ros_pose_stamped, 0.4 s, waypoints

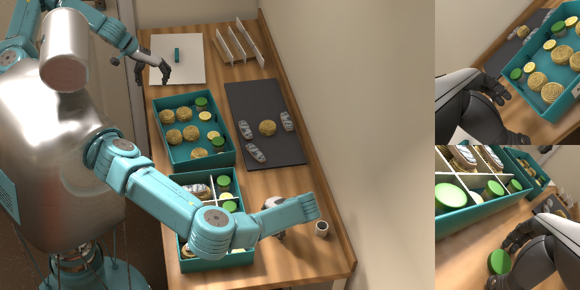R 390 -488 18, 0 0 -100, 31 95 0, 51, tips 15 14 124, 22 79 125, 4 80 125. L 458 140 118, 0 0 -100, -83 56 0, 63, tips 15 -8 125, 21 -86 125, 4 -86 125. Base. Camera -418 -1138 1386, 47 52 -71, 74 -67 0
right_pose: {position: {x: 0.3897, y: -0.4883, z: 0.0185}, orientation: {x: 0.156, y: 0.988, z: -0.002, w: 0.002}}
right_gripper: {position: 0.0509}
right_thumb: {thumb_x: 0.0152, thumb_y: 0.0136, thumb_z: 0.1244}
right_index: {index_x: 0.0215, index_y: 0.0793, index_z: 0.1252}
right_middle: {middle_x: 0.0039, middle_y: 0.0797, middle_z: 0.1253}
left_pose: {position: {x: 0.4580, y: 0.1397, z: 0.1181}, orientation: {x: 0.470, y: -0.883, z: 0.001, w: 0.000}}
left_gripper: {position: 0.0630}
left_thumb: {thumb_x: 0.0153, thumb_y: -0.0077, thumb_z: 0.1245}
left_index: {index_x: 0.0214, index_y: -0.0856, index_z: 0.1254}
left_middle: {middle_x: 0.0037, middle_y: -0.0858, middle_z: 0.1250}
base: {forward: 0.0000, left: 0.0000, turn_left: 0.000}

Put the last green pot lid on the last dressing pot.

right_pose: {position: {x: 0.3898, y: -0.4883, z: 0.0131}, orientation: {x: 0.156, y: 0.988, z: -0.002, w: 0.002}}
right_gripper: {position: 0.0441}
right_thumb: {thumb_x: 0.0152, thumb_y: 0.0206, thumb_z: 0.1243}
right_index: {index_x: 0.0213, index_y: 0.0742, index_z: 0.1251}
right_middle: {middle_x: 0.0039, middle_y: 0.0745, middle_z: 0.1251}
left_pose: {position: {x: 0.4580, y: 0.1398, z: 0.1185}, orientation: {x: 0.470, y: -0.883, z: 0.001, w: 0.000}}
left_gripper: {position: 0.0635}
left_thumb: {thumb_x: 0.0154, thumb_y: -0.0074, thumb_z: 0.1245}
left_index: {index_x: 0.0213, index_y: -0.0859, index_z: 0.1253}
left_middle: {middle_x: 0.0037, middle_y: -0.0860, middle_z: 0.1250}
